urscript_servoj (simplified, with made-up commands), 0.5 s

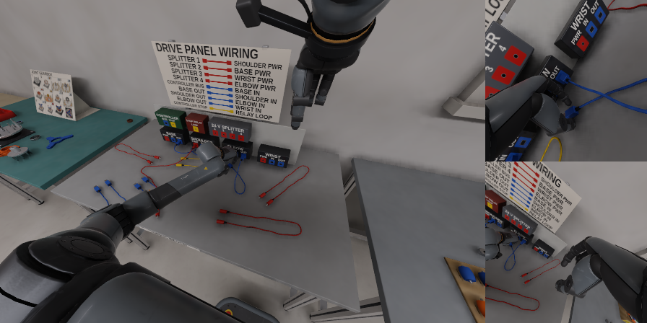R joints 117 54 -66 102 -89 96 -106, 435 27 444, 0 0 -100, 100 0 0, 16, tips 17 24 124, 26 69 125, 6 44 75, -13 40 67. L joints 18 46 -29 96 24 -47 16, 649 293 20, 22 16 -96, -93 34 -15, 14, tips 16 -25 124, 25 -68 125, 6 -44 75, -13 -40 66. Torso joints 689. Base. Head 20 44. Camera 125 28 598, 67 25 -69, 35 -94 0
right: servoj([2.0373, 0.9465, -1.1574, 1.7832, -1.5609, 1.6740, -1.8475])
right: rq_move(212)
right: set_thumb([0.017, 0.024, 0.124])
right: set_index([0.026, 0.069, 0.125])
right: set_middle([0.006, 0.044, 0.075])
right: set_ring([-0.013, 0.040, 0.067])
left: servoj([0.3123, 0.7997, -0.5079, 1.6833, 0.4234, -0.8272, 0.2819])
left: rq_move(217)
left: set_thumb([0.016, -0.025, 0.124])
left: set_index([0.025, -0.068, 0.125])
left: set_middle([0.006, -0.044, 0.075])
left: set_ring([-0.013, -0.040, 0.066])
set_torso([0.689])
set_base([0.000, 0.000, 0.0000])
set_head([0.3546, 0.7687])

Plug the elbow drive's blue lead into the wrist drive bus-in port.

right: servoj([2.0373, 0.9465, -1.1574, 1.7820, -1.5608, 1.6741, -1.8486])
right: set_index([0.025, 0.069, 0.125])
left: servoj([0.3078, 0.8010, -0.5052, 1.6870, 0.4211, -0.8289, 0.2858])
left: rq_move(253)
left: set_thumb([0.017, -0.035, 0.122])
left: set_index([0.024, -0.057, 0.122])
left: set_middle([0.006, -0.044, 0.072])
left: set_ring([-0.013, -0.040, 0.064])
set_base([0.000, 0.000, -0.0003])
